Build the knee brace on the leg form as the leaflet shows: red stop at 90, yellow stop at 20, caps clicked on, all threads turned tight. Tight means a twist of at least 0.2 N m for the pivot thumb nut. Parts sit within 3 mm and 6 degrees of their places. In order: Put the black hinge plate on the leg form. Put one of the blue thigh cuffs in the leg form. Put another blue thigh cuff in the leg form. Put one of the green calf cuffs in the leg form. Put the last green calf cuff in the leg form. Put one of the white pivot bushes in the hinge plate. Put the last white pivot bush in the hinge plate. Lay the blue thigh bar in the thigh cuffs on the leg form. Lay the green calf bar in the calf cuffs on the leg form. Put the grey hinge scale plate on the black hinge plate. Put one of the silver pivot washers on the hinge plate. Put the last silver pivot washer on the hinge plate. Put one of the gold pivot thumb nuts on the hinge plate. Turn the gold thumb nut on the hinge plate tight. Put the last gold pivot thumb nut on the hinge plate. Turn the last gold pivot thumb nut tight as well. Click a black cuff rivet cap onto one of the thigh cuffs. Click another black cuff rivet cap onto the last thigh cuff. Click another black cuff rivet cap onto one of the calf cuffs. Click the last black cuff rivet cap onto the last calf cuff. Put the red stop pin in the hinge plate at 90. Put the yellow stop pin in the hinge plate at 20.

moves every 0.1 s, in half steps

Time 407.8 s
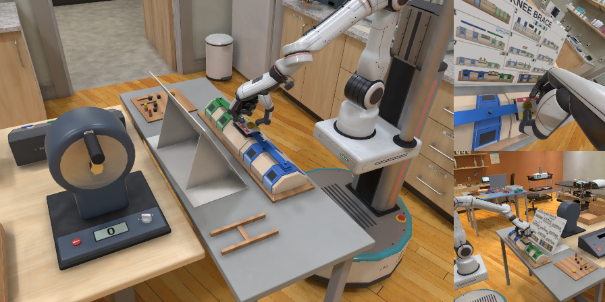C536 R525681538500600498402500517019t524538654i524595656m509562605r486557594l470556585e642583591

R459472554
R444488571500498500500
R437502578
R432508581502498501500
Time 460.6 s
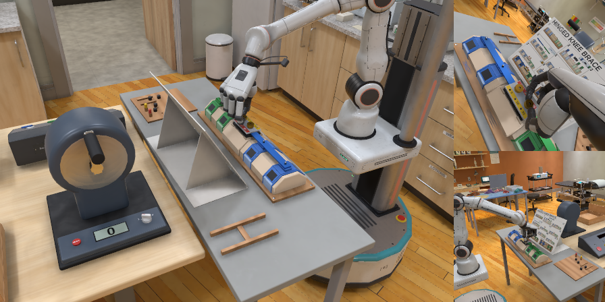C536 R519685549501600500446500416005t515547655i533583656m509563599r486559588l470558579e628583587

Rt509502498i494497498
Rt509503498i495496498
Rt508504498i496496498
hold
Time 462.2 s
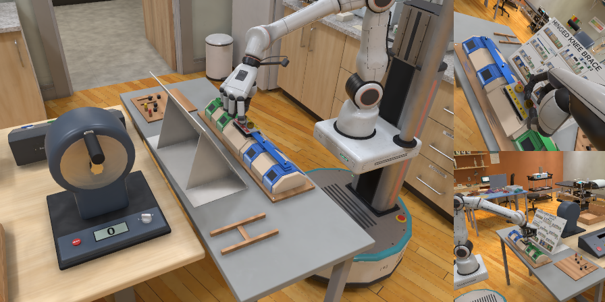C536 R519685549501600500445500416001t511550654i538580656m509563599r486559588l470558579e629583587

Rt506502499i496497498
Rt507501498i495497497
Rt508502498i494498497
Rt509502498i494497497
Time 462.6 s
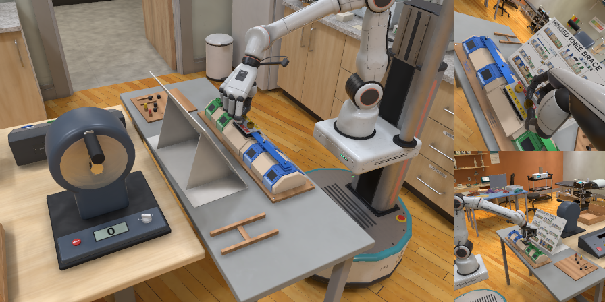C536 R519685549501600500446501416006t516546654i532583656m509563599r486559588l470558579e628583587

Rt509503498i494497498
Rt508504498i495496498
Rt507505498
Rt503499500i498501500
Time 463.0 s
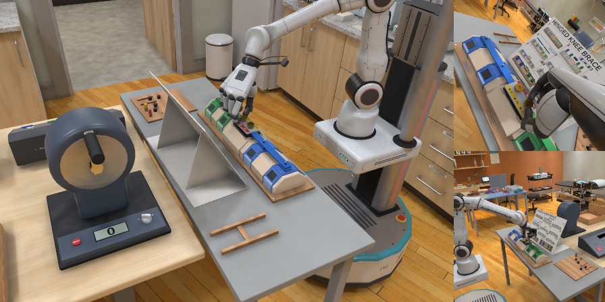C536 R519685549501600500446500416009t523544654i526585656m509563599r486559588l470558579e628583587

Rt501496500i499504500
Rt500495500i500505500
Rt496497500i504503500
Rt491501500i510499500
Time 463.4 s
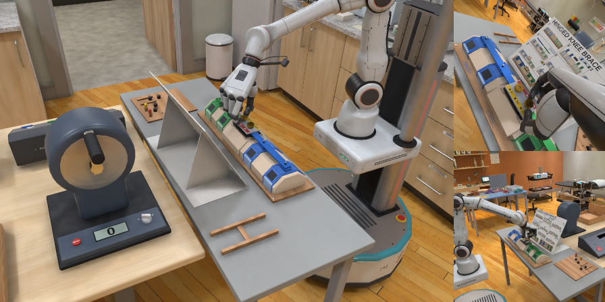C536 R519685549501600500446500416016t521539654i528590656m509563599r486559588l470558579e629583587

Rt487505500i513496500
Rt488506500i511494500
Rt495506500i505494500
Rt501507499i499493498
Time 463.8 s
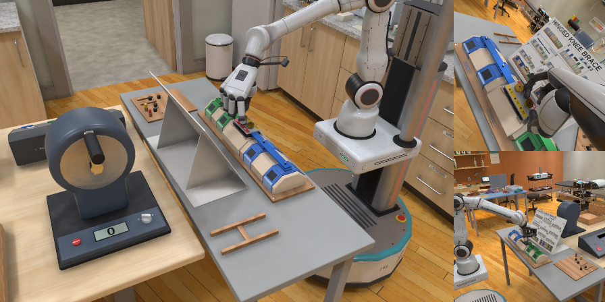C536 R519685549501600500446500416006t508545654i541583656m509563599r486559588l470558579e629583587

Rt505508499i495493498
Rt505505499i495494498
Rt505503499
Rt505502499i496496498
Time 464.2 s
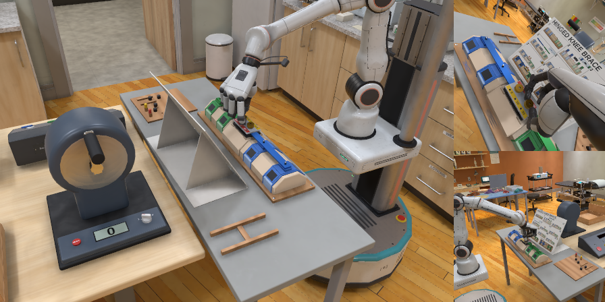C536 R519685549501600500445500416001t511549654i538581656m509563599r486559588l470558579e629583587

Rt506502499i495497498
Rt507502499i494497498
Rt508502498i494497497
Rt509503498i495497497
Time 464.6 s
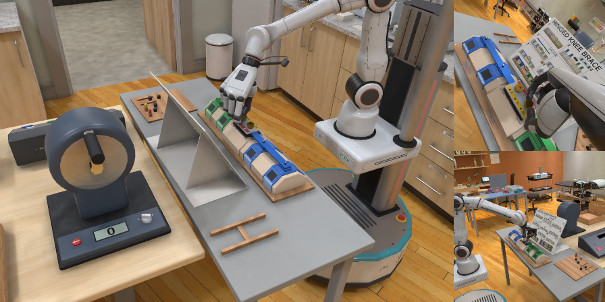C536 R519685549501600500446501416007t517545654i531584657m509563599r486559588l470558579e629583587

Rt509504498i496496497
Rt508504498i497495498
Rt504499500i497500500
Rt502497500i499503500
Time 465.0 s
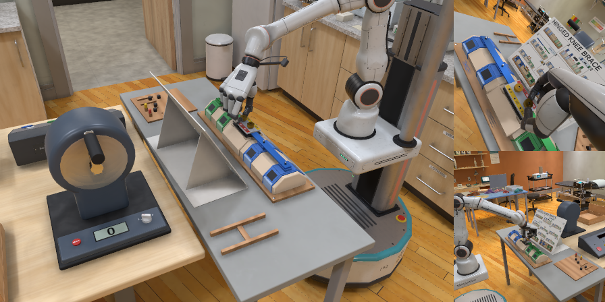C536 R519685549501600500446500416010t523543655i526586657m509563599r486559588l470558579e628583587

Rt501495500i500505500
Rt498496499i502503499
Rt492499500i507500500
Rt487503500i511497500
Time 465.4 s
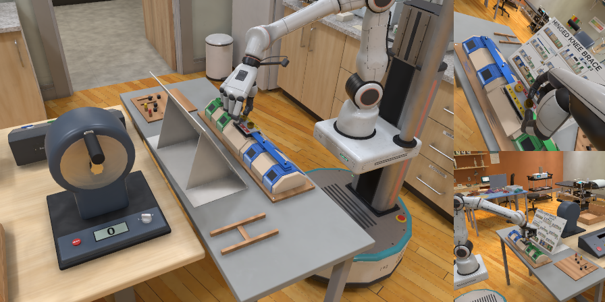C536 R519685549501600500446500416015t518540654i532589656m509563599r486559588l470558579e629583587

Rt487506500i512495500
Rt492506500i507494500
Rt499507500i501494499
Rt504508499i496493498
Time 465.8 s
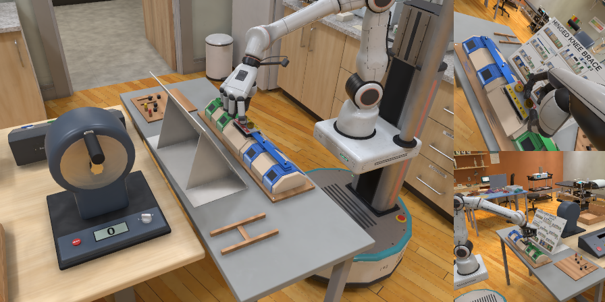C536 R519685549501600500446500416003t509548654i540582656m509563599r486559588l470558579e629583587

Rt506508499i496493498
Rt505504499i496495498
hold
R502500501
Rt504503499
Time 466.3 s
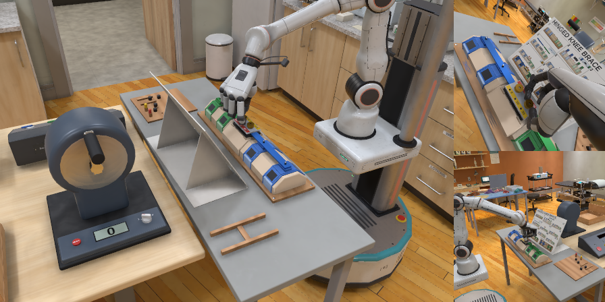C536 R519685549501600500446500416001t511549654i538581656m509563599r486559588l470558579e629583587

Rt505503499i497496498
hold
hold
Rt505503498i497496497
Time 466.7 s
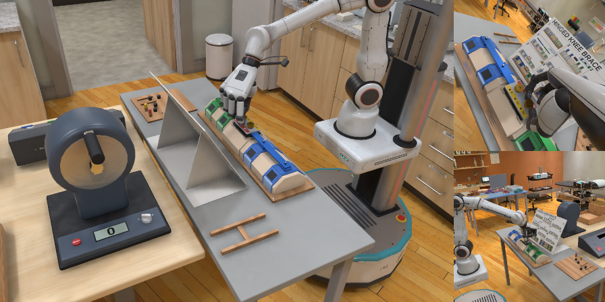C536 R519685549501600500446500416002t512549655i537582657m509563599r486559588l470558579e628583587

hold
Rt500497500i500501500
Rt498495500i503503500
Ri503503500
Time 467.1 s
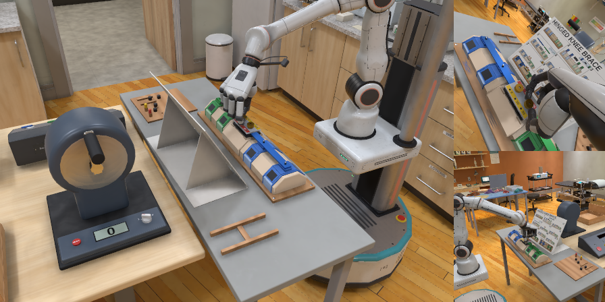C536 R519685549501600500446501416007t512545654i537584657m509563599r486559588l470558579e628583587

Rt498498500i503501500
Rt497501500i502499500
Rt497502500i503498500
Rt498503500
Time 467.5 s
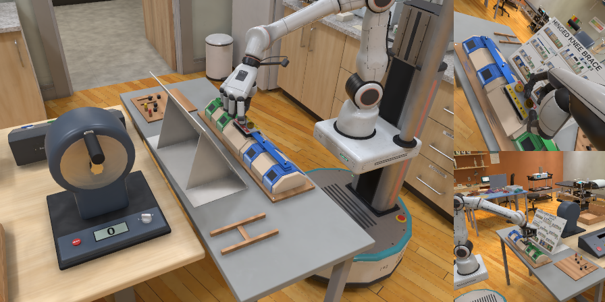C536 R519685549501600500446501416008t509544654i540584656m509563599r486559588l470558579e629583587

Rt500504500i499497499
Rt503506499i496495498
Rt505507499i495493498
Rt506505499
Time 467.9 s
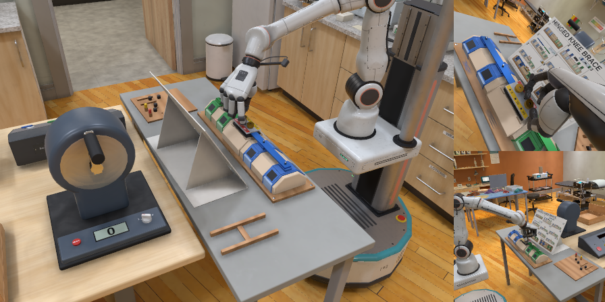C536 R519685549501600500445501416001t510549654i539581656m509563599r486559588l470558579e629583587

hold
Ri497495498
Rt504503499
hold
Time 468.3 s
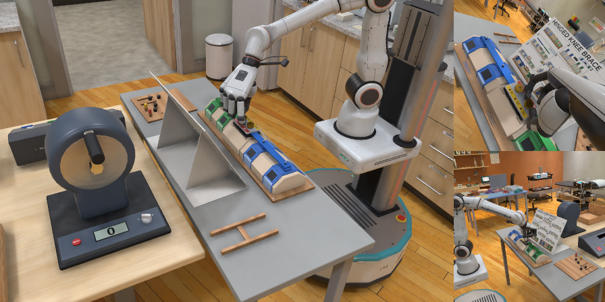C536 R519685549501600500446500416002t511549654i538581657m509563599r486559588l470558579e628583587

hold
Rt504504499
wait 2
Rt503504498
Rt501501499i499498498
Rt498497499i502502499
Rt498496500i502504500
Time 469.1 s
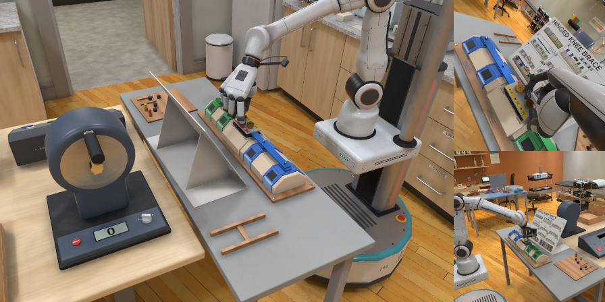C536 R519685549501600500446501416003t511548654i538582656m509563599r486559588l470558579e628583587

Rt502494500i499505500
Rt507494500i493505500
Rt512494500i489505500
Rt511496500i489503500
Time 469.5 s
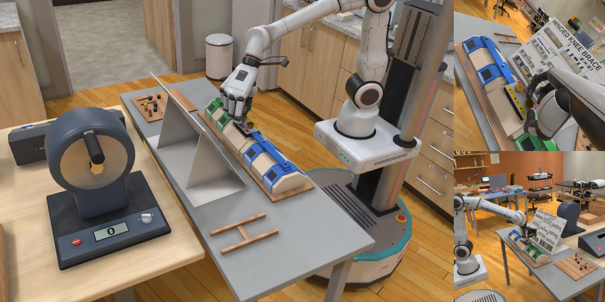C536 R519685549501600500445501416014t517540654i532589656m509563599r486559588l470558579e629583587

Rt499501500i501500500m500500501
Rt502502501i497503501m500499506r500500503l500499502
Rt503502501
Rt505500500m499499504r499500503l500500502
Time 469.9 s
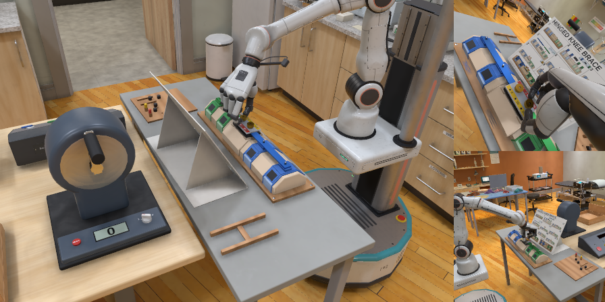C536 R519685549501600500445500416015t522541655i527592657m509562604r486559590l469557581e629583587

R502500501t502499500i498501500r499499502l500500502
R502502501t500503500i499497500m500500501r500498503l501498503
R502502501498500499500t500506500i500494499
Rt500505500
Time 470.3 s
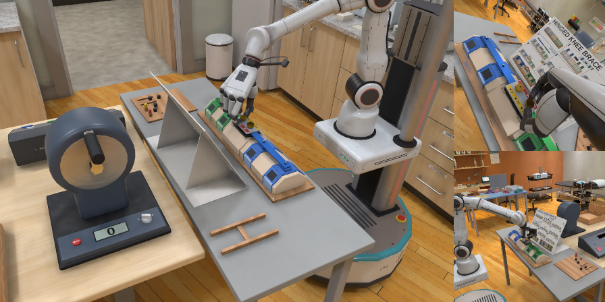C536 R520686549501600500446500416011t524543655i525590657m509562605r486557594l470555584e628583587

Rt500498500i500495500
R500498500t500499499i500498499
Rt501506497i501493497m500500497r500500497l500501498
Rt502510496i502491495m500499495r500500496l501501496
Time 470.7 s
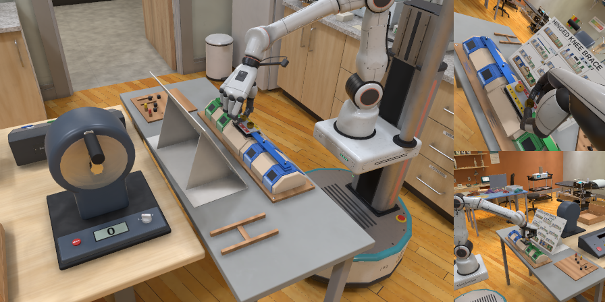C536 R520686549501600500446500416009t524544654i525587656m509562605r486557593l470555584e628583587

Rt501505498i501495497r500500496
Rt501506499i501494498m500500495r500500496l501501496
Rm500500495r500500496l501501497
Rm500500496r500501496l500501497
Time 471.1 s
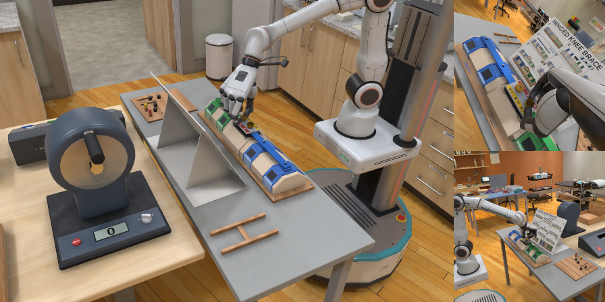C536 R520686549501600499446500416008t525544654i525586656m509561598r486557588l470557578e628583587

Rt500506498m500500496r500501496l500501497
Rm500500496r500501496l500501497
Rm500500496r500501496l500501497
R502500501500512500500m500501497r499501496l500501497
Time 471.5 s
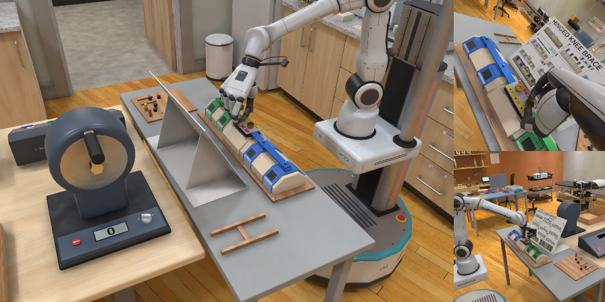C536 R520686549501600499446500416008t524545654i525586656m509561592r486559583l470558574e628583587

R500502503500528500500
R502500501500534500500t501507497i501493497m500502498r499502498l500501499
R502500501500534500500t501508497i501492496m500502498
R502500504502534501500t502510496i502490495r500502499
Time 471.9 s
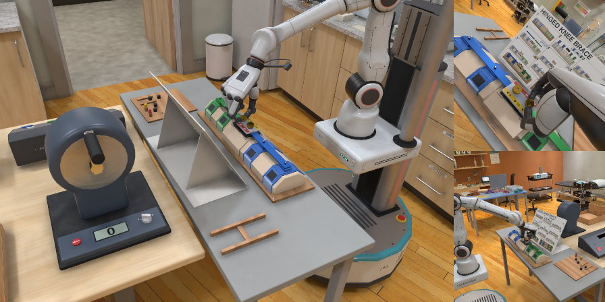C536 R520686549502600499428501431008t524545654i525586656m509563589r485560580l469560572e634583587

R503500502502532501500t501511496i502489495
R503500502500532503500t501512495i502488494
R502498501499534502500t501514495i502486494
R502500501500534500500
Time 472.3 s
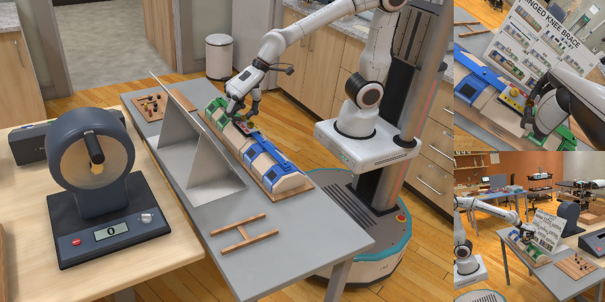C536 R520686549501600498412500452008t524546654i525585656m509564589r486561579l469560572e640583588

R503498500502534501500
R503500500502534501500
R503500500500534500500
R502500501500532500500
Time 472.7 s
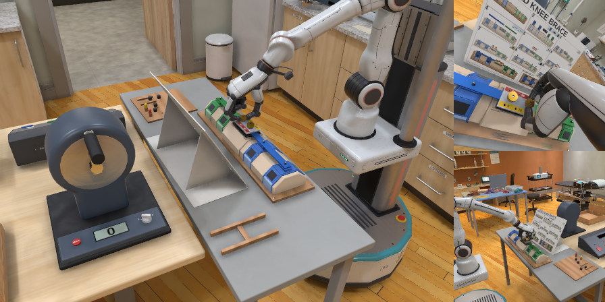C536 R520686549501600498403500476008t524546654i525585656m509564589r486561579l469560572e643583589

R503500500500532500500
R504500501501534498500
R504500501501534498500
R502500501503534500500
